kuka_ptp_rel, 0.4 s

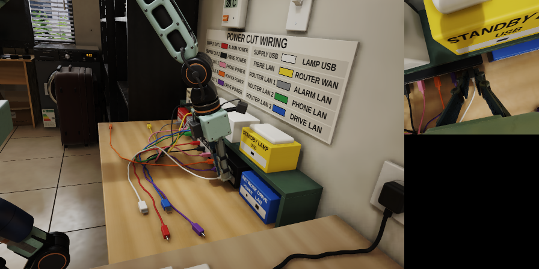R joints 6 42 -5 102 20 18 -27, 614 -85 781, 33 0 -94, 0 -100 0, 16. Torso joints 289. Camera 307 -653 1129, 36 86 -36, 93 -36 8

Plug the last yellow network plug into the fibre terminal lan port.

PTP_REL {A1 -0.34, A2 -0.80, A3 -0.46, A4 -0.08, A5 -0.18, A6 0.96, A7 0.29}
GRIP(29.8)
